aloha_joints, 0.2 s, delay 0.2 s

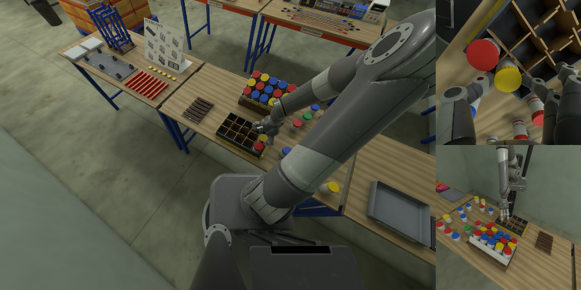R joints 47 30 32 132 -44 27 -5, 439 -120 95, 4 1 -100, 98 21 4, 47, tips 0 -37 176, 30 94 176, 0 33 178, -30 95 177. Torso joints 869. Base. Camera 4 156 858, 45 0 -89, 0 -100 0
[0.829, 0.531, 0.552, 2.308, -0.766, 0.476, -0.083, 0.31, 0.000, -0.037, 0.176, 0.030, 0.094, 0.176, 0.000, 0.033, 0.178, -0.030, 0.095, 0.177, 0.869, 0.000, 0.000, 0.000]

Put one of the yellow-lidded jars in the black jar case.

[0.803, 0.544, 0.525, 2.308, -0.783, 0.453, -0.054, 0.36, 0.000, -0.042, 0.176, 0.030, 0.094, 0.176, 0.000, 0.037, 0.178, -0.030, 0.096, 0.176, 0.869, 0.000, 0.000, 0.000]
